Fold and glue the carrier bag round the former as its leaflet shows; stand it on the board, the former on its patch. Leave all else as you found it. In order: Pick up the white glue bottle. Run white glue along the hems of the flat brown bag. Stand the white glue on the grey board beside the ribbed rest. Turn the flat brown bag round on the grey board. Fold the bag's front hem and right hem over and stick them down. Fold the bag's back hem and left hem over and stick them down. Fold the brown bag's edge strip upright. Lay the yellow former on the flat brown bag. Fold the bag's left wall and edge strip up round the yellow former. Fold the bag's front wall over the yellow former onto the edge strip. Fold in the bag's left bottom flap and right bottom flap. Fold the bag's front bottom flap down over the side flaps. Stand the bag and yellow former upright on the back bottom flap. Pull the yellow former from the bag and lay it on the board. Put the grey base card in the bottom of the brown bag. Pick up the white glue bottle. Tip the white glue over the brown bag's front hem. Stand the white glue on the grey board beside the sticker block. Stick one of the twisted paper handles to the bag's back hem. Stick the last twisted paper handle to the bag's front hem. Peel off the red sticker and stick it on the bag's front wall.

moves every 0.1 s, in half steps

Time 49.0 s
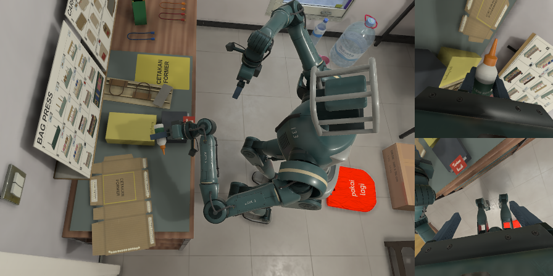C565 R559739409491599489531513594110e605709473 L483776368412547497456416469034e542775300

R493488503499500502500 L533486526470524501500
R494490501496500502500 L534488529470524501500
R496490502e507494500 L534490531471524504500
R496490502 L535492534471524504500
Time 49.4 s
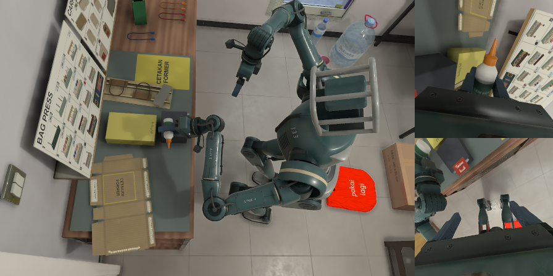C565 R558736410490599487531515594110e606708473 L490774374411545502455411496034e540772301

R496492502499500502500 L535490534471524504500
R497494500 L535492534469524505500
R499494502 L534496536469524505500
L532498537471524507500
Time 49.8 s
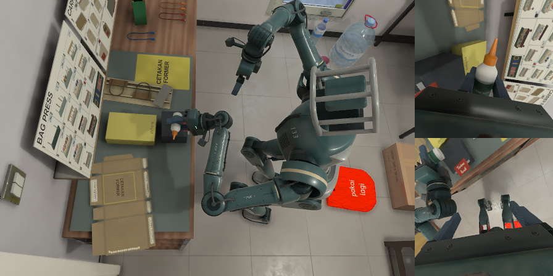C565 R557735410490599487530516594110e606708473 L497772382410543508459412523034e539769305

R498496499 L531498539471524507500e492476519
L530500541470524508500
L527500541470524511500
R500502500 L528502544470522511500
